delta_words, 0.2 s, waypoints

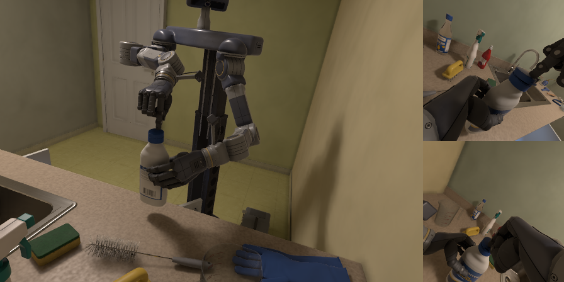R -118 235 623, 1 91 -42, -16 -41 -90, 0, tips 21 44 80, 17 48 125, 6 44 75, -10 40 66, -22 39 60. L -115 354 605, -87 39 31, 33 -2 94, 42, tips 14 -17 124, 20 -74 125, 3 -74 125, -13 -74 122, -27 -71 109. Camera 1437, 5 39 92, 99 -12 0

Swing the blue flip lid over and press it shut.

R right 1 down 9 away 2 tipaway 0t501500500i500500500m499500500r500500500l500500501 L up 8 close 15t506459486i500522494m501512497r500506499l500500500
